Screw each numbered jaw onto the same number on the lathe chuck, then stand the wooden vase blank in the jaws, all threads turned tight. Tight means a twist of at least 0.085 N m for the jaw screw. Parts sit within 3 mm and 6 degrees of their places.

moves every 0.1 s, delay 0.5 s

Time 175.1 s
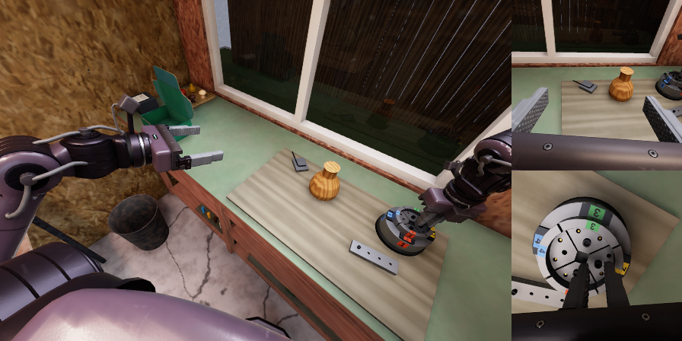C547 R621632320500600500600500503016e618535250 L473575343578531554558496419110e387595252

R502504499501469500484
R500500498500483500500
hold
R500499499
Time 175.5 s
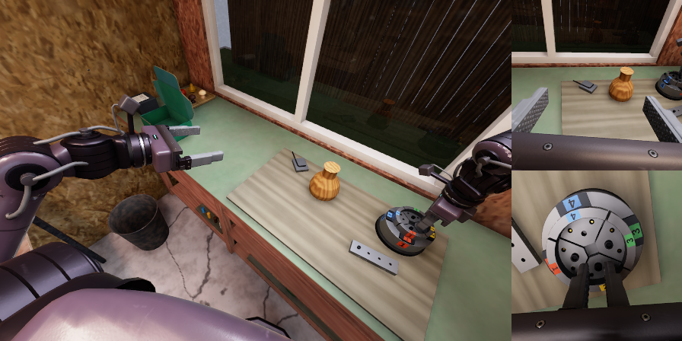C547 R621633320499600500572501569016e618537251 L473575343578531554558496419110e387595252

hold
hold
R500500499500503500500
R500500499500515500500
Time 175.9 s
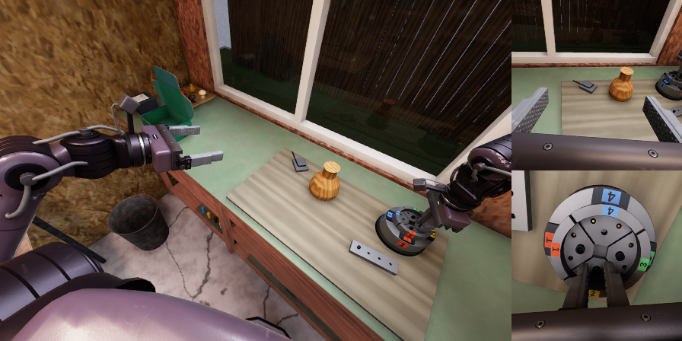C547 R621636320500600500532501595016e617536251 L473575343578531554558496419110e387595252

R500500499500530500500
R500500499500543500500
R500500499500550500500
R500500499500554500500
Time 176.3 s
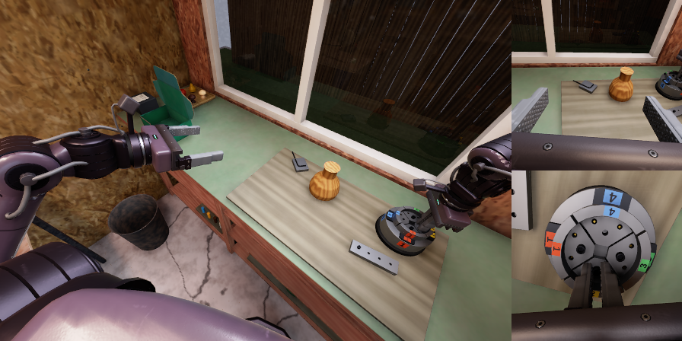C547 R621636320500600500532500595009e617536251 L473575343578531554558496419110e387595252

R500500499500555500500
R500500499500554500500
R500500499500554500500
R500500499500555500500e500505501
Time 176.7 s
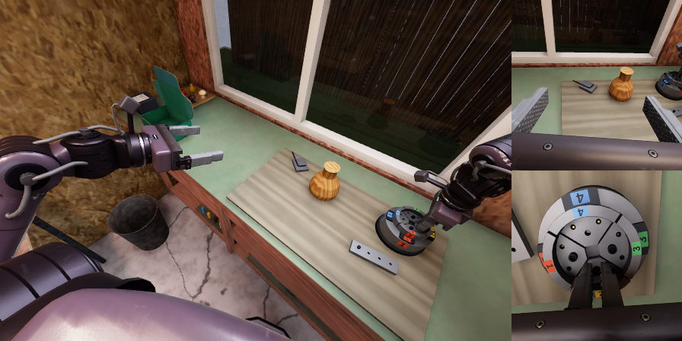C547 R621636320500600500574500567009e618539251 L473575343578531554558496419110e387595252

R500500499500555500500e499500502
R500500499500554500500
R500500499500555500500e498498503
R500500499500555500500
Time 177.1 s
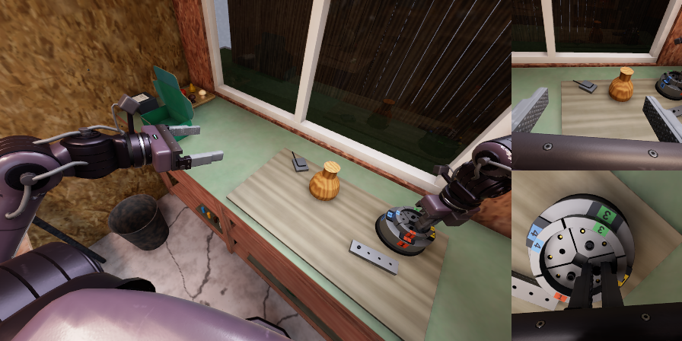C547 R621636320500600500598500480009e620545249 L473575343578531554558496419110e387595252

R500500499500554500500e498500504
R500500499500555500500
R500500499500555500500e498500504
R500500499500555500500e498497503
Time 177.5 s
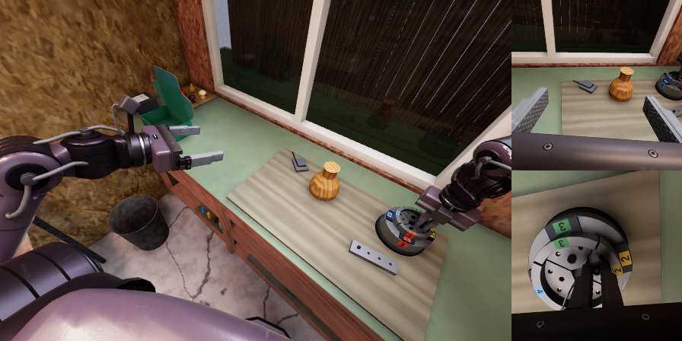C547 R622636320500600501560501420009e620546249 L473575343578531554558496419110e387595252

R500500499500552500500e498497503
R500500499500544500500
R500500499500534500500
R500500499500518500500
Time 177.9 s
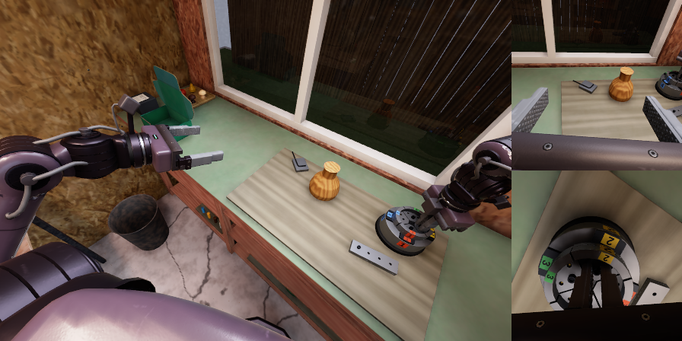C547 R621636320500600501470501405009e620545249 L473575343578531554558496419110e387595253

hold
R500500499500501500500
hold
hold
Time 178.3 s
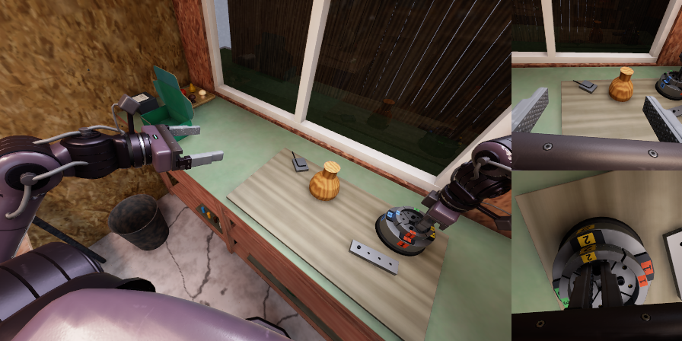C547 R622636320501600500420501439009e620545249 L473575343578531554558496419110e387595253

R500500499500500500510
R500500499500500500504
hold
hold
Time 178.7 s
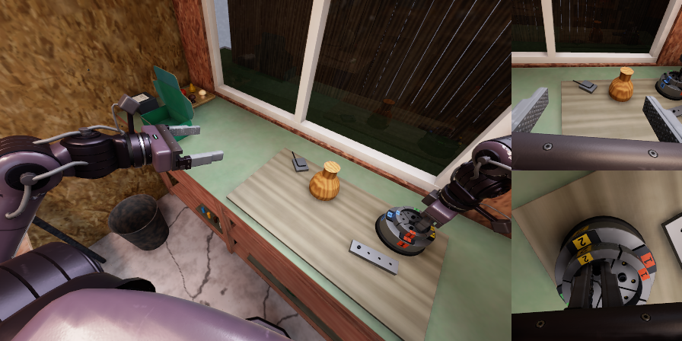C547 R622636320501600500414501448009e620545249 L473575343578531554558496419110e387595253

R500498499500497500500e497496505
R500494498500486500500
R500490498500473500504
R500489499500459500500
R499491499500449500500
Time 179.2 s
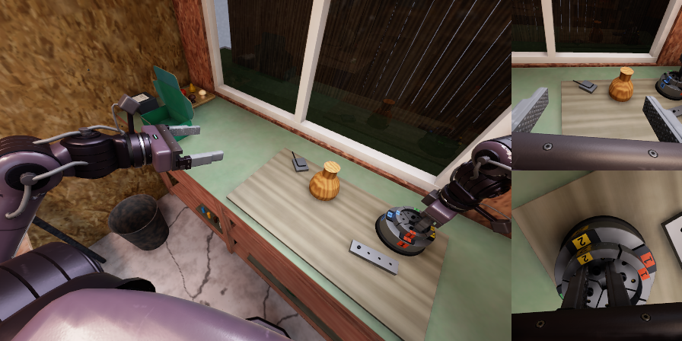C547 R622636320501600500414501448013e620546249 L473575343578531554558496419110e387595252

R499494499500445500500e496488503
R499497500500444500500e495487504
R499499500500445500500
R499499499500445500500
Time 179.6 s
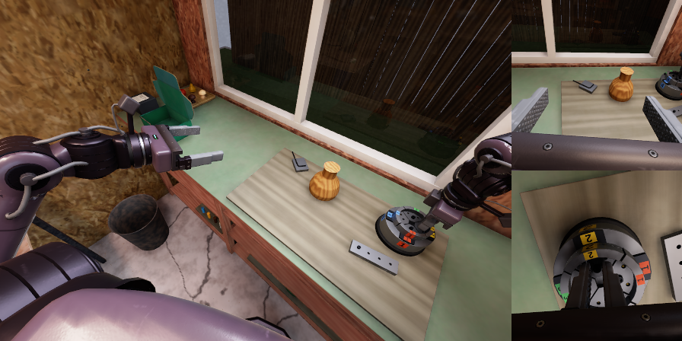C547 R622634320501600500433500425013e620543249 L473575343578531554558496419110e387595252

R499499499500444500500
R500499499500444500500e498499503
R499500499500444501500e500503501
R499500498500444501500
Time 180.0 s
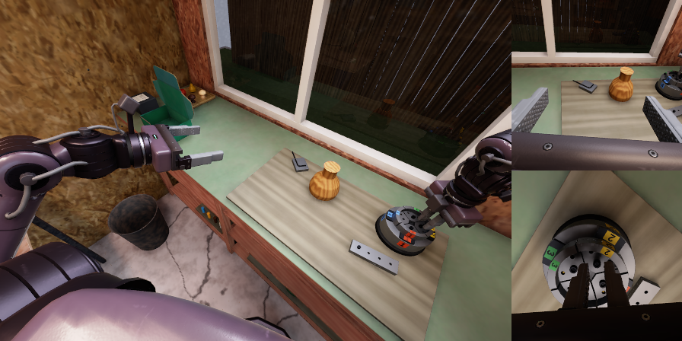C547 R621632320500600500511500401017e618538249 L473574343578531554558496419110e387595252

R499499499501444500500e499500502
R499499499501445500500e500503502
R500501498500445500500
R500502499500445500500e498503505
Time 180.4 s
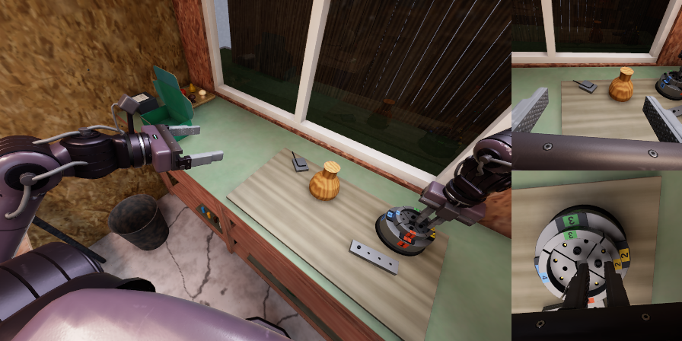C547 R621632320500600500582500442017e617535250 L473574343578531554558496419110e387595252

R500507499500446500500
R501511498500449500500e501510502
R502508499501458500500
R502505498500470500483
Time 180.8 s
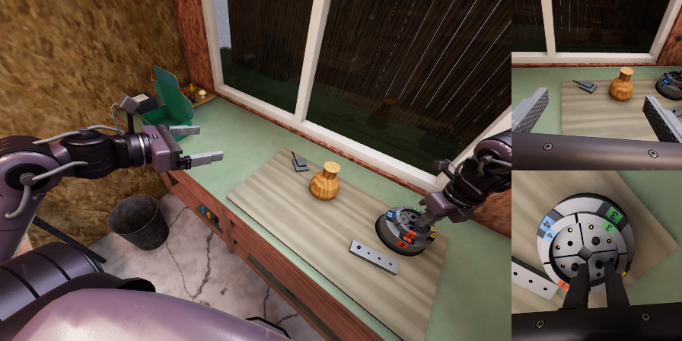C547 R621632320500600500594500534017e617535250 L473575343578531554558496419110e387595252

R501500499500484500500
R500499499
hold
hold
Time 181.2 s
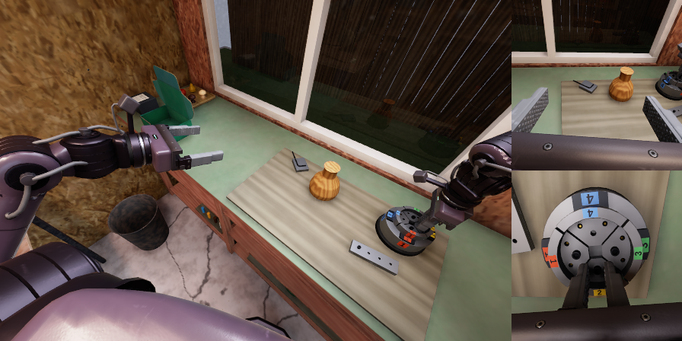C547 R621635320500600500552500585017e618537251 L473575343578531554558496419110e387595252

hold
R500500499500503500500
R500500499500515500500
R500500499500529500500
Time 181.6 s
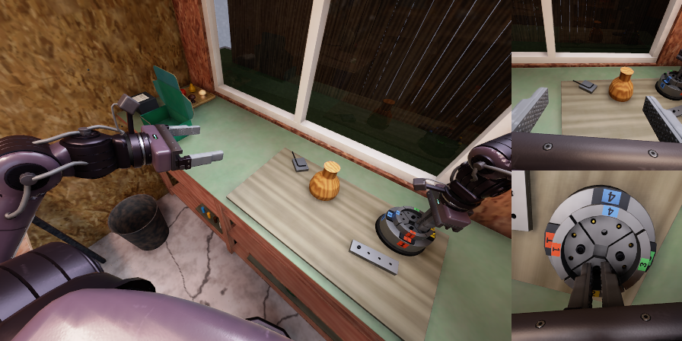C547 R622636320500600500533500594008e617537251 L473574343578531554558496419110e387595252

R500500499500542500500
R500500499500550500500
R500500499500553500500
R500500499500554500500
R500500499500555500500
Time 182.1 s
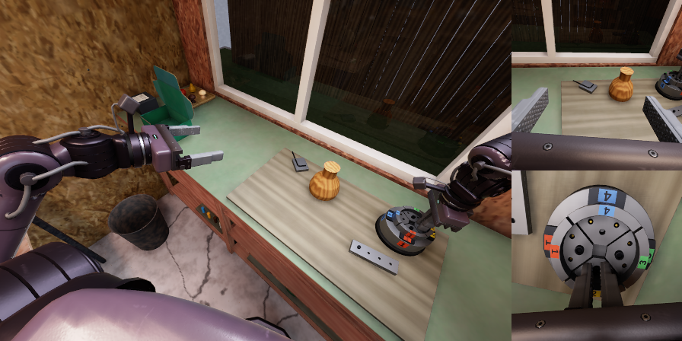C547 R622636320500600500543500590008e618538251 L473574343578531554558496419110e387595253

R500500499500555500500
R500500499500554499500e499501502
R500500499500554499500
R500500499500554499500e498497503
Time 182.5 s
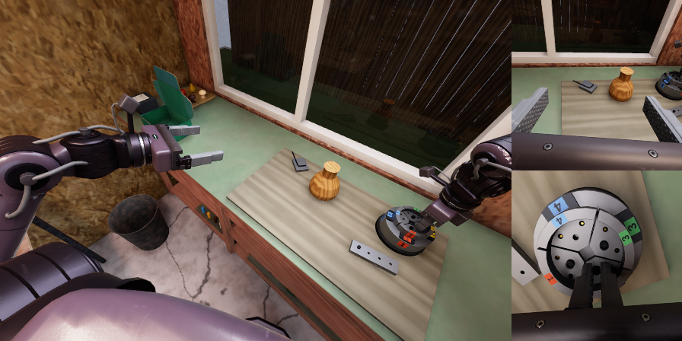C547 R621636320499600500592501540008e619542250 L473574343578531554558496419110e387595253

R500500499500554500500
R500500499500554500500e498500504
R500500499500555500500e498500504
R500500499500555500500e498501504
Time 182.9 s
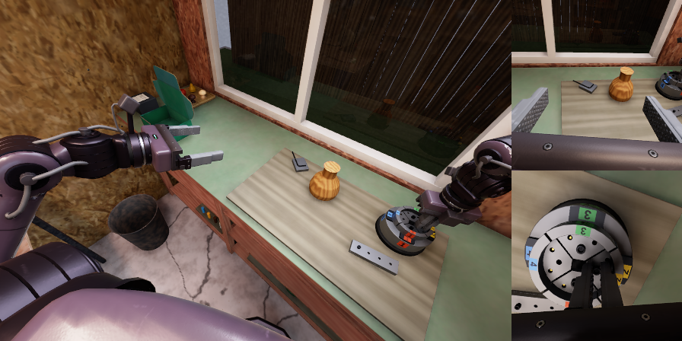C547 R621636320499600500591501459008e620545249 L473574343578531554558496419110e387595253

R500500499500555500500e498501504
R500500499500555500500e498501504
R500500499500553500500e498498503
R500500499500545500500
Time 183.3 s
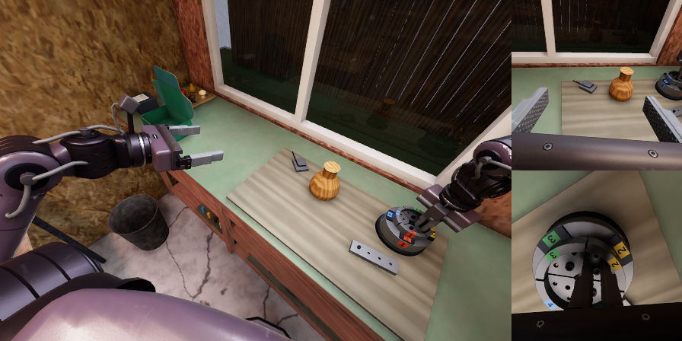C547 R621636320500600501522501402008e620545249 L473575343578531554558496419110e387595253

R500500499500535500500
R500500499500519500500
R500500498500506500500
hold
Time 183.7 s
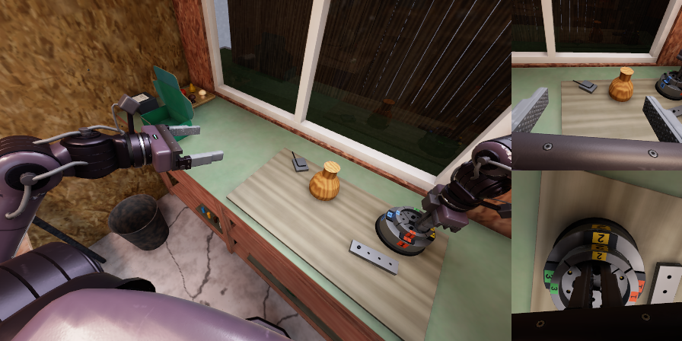C547 R621636320500600500443500418009e620544249 L473575343578531554558496419110e387595253

hold
R500500499500500500510
R500500499500500500505
hold
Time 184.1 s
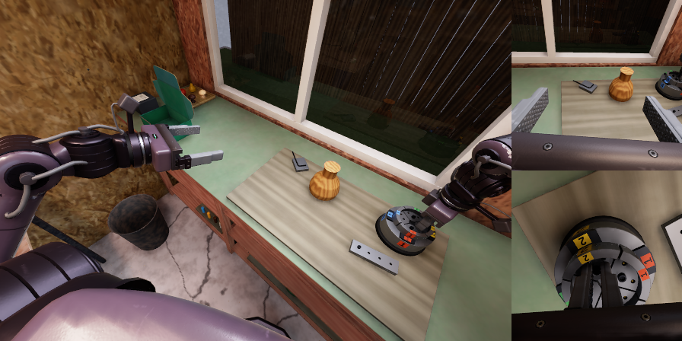C547 R621636320500600500415500448009e620545249 L473574343578531554558496419110e387595253

hold
hold
hold
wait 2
R500492498e498492502
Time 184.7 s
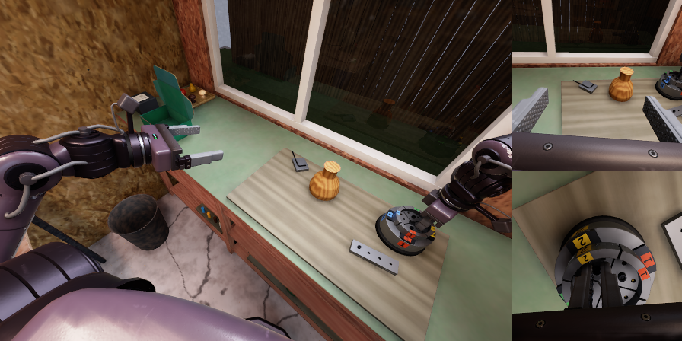C547 R622636320501600500415500448014e620545249 L473574343578531554558496419110e387595253

R499486498500499500500e497487503
R495482498500494500500e498486500
R490482497500486500505
R485486496500475500500
R480492495500466500500
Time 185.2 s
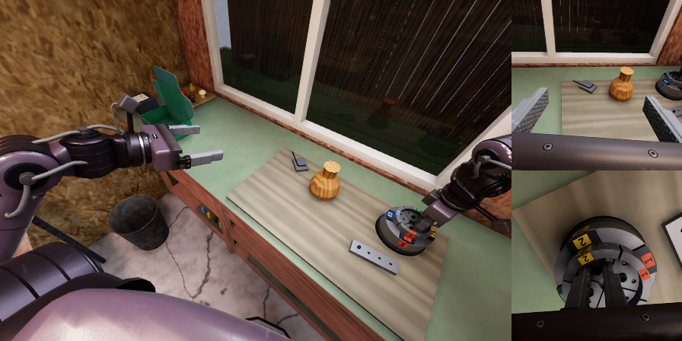C547 R621636320500600500415500448013e620545249 L473574343578531554558496419110e387595253

R476497494500461500500
R474500493500458500500e498493500
R473502493500458500500e497492502
R472504493500458501500e497494503
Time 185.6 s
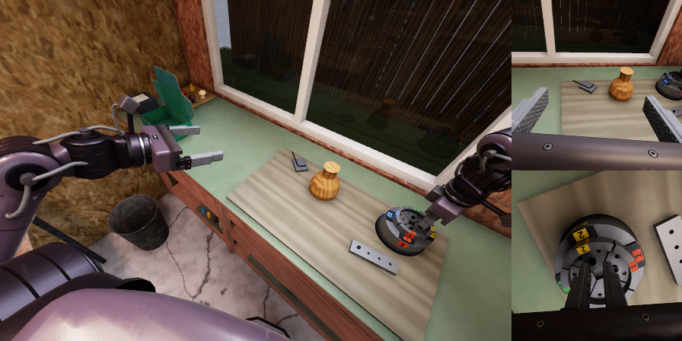C547 R619629319501600500424500435013e620539248 L473575343578531554558496419110e387595252

R473505493500458501500e497495504
R473506493500459500500
R473507493500459500500
R474508493500458500500
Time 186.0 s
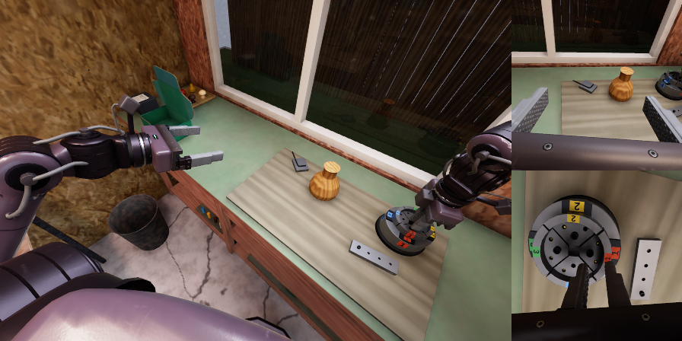C547 R609628317501600500467500406018e619536247 L473574343578531554558496419110e387595252

R475509493500458501500
R475510493500459501500e493495509
R478512493501460500500e492495510
R480512495501463500500
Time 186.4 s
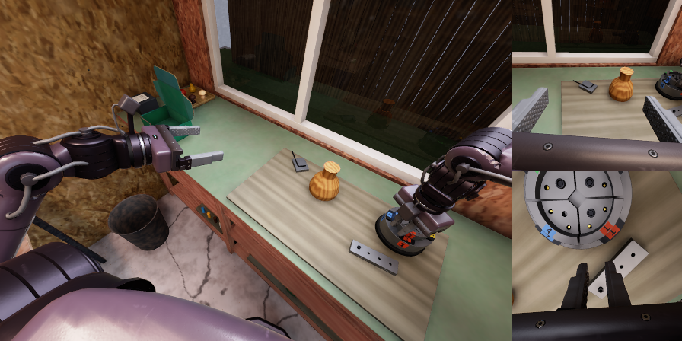C547 R597630315500600500530500405018e618534249 L473575343578531554558496419110e387595252

R484515495500471500500
R488518495500480500500e497512510
R494516497500490501500e500514506
R499512498e501512503
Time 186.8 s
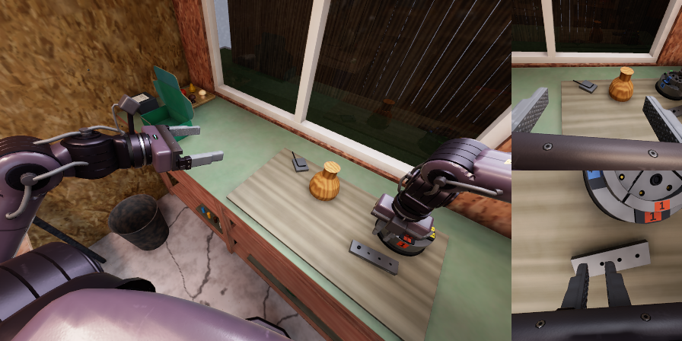C547 R586635312500600500581500441018e616533252 L473575343578531554558496419110e387595252

R500506499e501507501
Re500503501
hold
hold
